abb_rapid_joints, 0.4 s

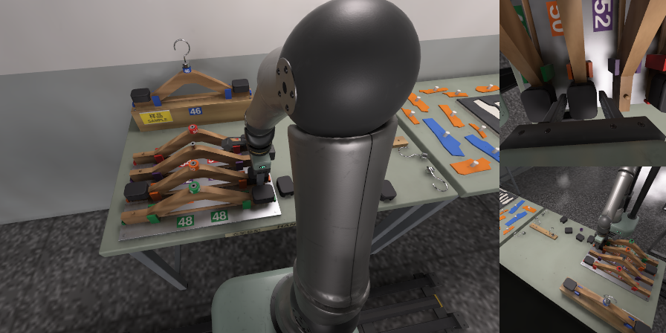R joints -25 14 -20 128 7 39 -90, 414 44 55, 0 0 -100, 100 0 0, 59. Torso joints 422. Base. Camera 7 138 626, 61 -10 -79, -16 -99 0
MoveAbsJ [-24.9,13.5,-19.7,128.2,6.7,39.4,-89.6], vmax, fine, tool0;
g_MoveTo 59.4;
Set_torso [422.0];
Set_base [0.0,0.0,0.0];

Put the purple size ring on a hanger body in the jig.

MoveAbsJ [-24.8,9.7,-20.5,126.8,5.2,44.4,-87.7], vmax, fine, tool0;
Set_base [0.0,-0.2,0.0];
